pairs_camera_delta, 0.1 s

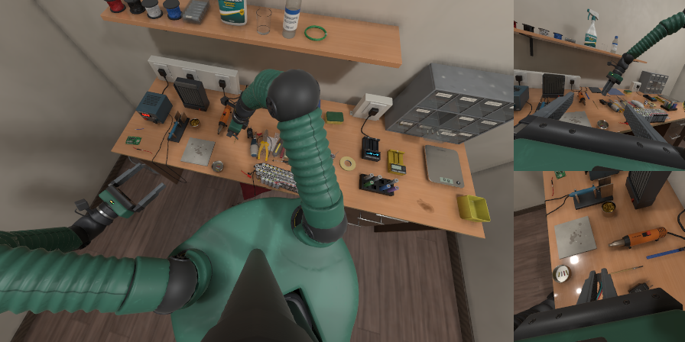R -128 -184 823, -40 23 89, 25 -90 35, 12. L -386 20 618, 60 -69 39, 79 58 -19, 110. Base. Camera 839, 0 -36 -93

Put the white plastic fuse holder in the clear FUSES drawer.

R: position x=+24 y=-21 z=-11 rotation rx=-0.1 ry=+3.5 rz=+8.8 grip=-12 | L: position x=+0 y=+0 z=+0 rotation rx=+0.0 ry=-0.1 rz=+0.0 | base forward=+0 left=+0 turn_left=+0.0
